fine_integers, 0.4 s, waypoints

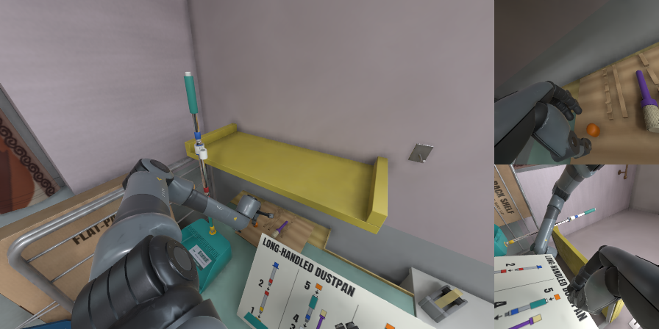R 327 41 1072, 61 60 -52, -3 67 74, 0, tips 15 38 123, 24 49 124, 6 50 124, -13 51 121. L 516 496 895, 3 5 -100, -78 -63 -5, 42, tips 17 -17 123, 26 -76 125, 6 -76 124, -15 -76 121. Head 50 31. Camera 108 69 1554, 55 66 -52, 77 -64 0
32747,4056,107157,3077,22913,10313,0,1537,3794,12283,2360,4856,12421,560,4989,12411,-1295,5133,12119,51583,49555,89549,-27898,13273,-63,4243,1727,-1724,12331,2623,-7649,12473,560,-7585,12417,-1519,-7610,12110,8732,5417

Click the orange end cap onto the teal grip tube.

32721,4044,107161,3078,22906,10319,42,1567,4126,12197,2361,5063,12424,560,4949,12398,-1259,5142,12117,52217,49523,89305,-28002,13133,-346,4223,1804,-1754,12346,2640,-7719,12426,560,-7589,12413,-1538,-7612,12107,8727,5418
